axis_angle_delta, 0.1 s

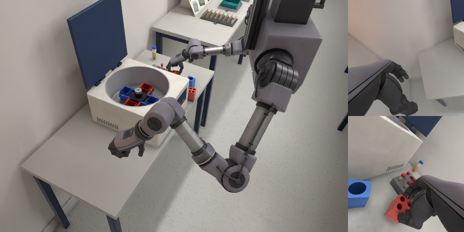R 412 -492 87, 1 0 -100, 100 -4 1, 36, tips 14 21 124, 23 72 125, 5 72 125, -11 40 62, -27 38 56. L 504 401 401, 0 1 -100, -100 0 0, 62, tips 15 -8 125, 24 -85 125, 5 -85 126, -11 -40 66, -27 -38 59. Base. Camera 326 979 1183, 4 -70 -71, -100 -9 4

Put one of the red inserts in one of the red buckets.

right position: 0.0 -0.1 3.9; gripper: 2.1; thumb: 0.6 4.6 -2.0; index: -0.2 -2.5 -0.8; middle: 0.0 -2.4 -1.0; ring: 0.0 0.0 -0.3; little: 0.0 0.0 -0.1
left position: 0.0 -0.1 0.0; thumb: 0.0 0.0 0.0; index: 0.0 0.0 0.0; middle: 0.0 0.0 0.0; ring: 0.0 0.0 -0.1; little: 0.0 0.0 0.0
